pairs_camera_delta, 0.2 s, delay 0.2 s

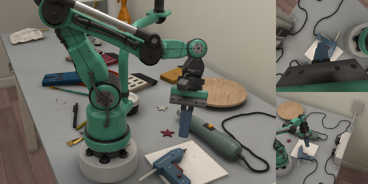R 100 86 696, -13 99 8, -97 -14 19, 0. Camera 534, 1 -89 -46

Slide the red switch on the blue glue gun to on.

position x=-2 y=+48 z=+21 rotation rx=+0.3 ry=+0.6 rz=-1.5
